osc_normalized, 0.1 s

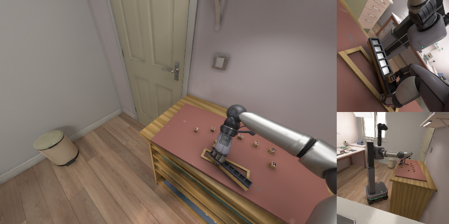R 395 -218 900, 1 3 -100, -84 54 1, 29, tips 12 12 104, 12 70 105, 5 37 63, -8 34 55. Base. Head 0 40. Camera 135 -2 1374, 77 0 -64, 0 -100 0

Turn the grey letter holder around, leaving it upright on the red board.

[-0.015, -0.025, -0.012, -0.008, 0.007, -0.007, 0.35, 0.000, 0.000, 0.000, 0.000, 0.000, 0.000, 0.000, 0.000, 0.000, 0.000, 0.000, 0.000, 0.000, 0.000, 0.000, 0.000, 0.000]
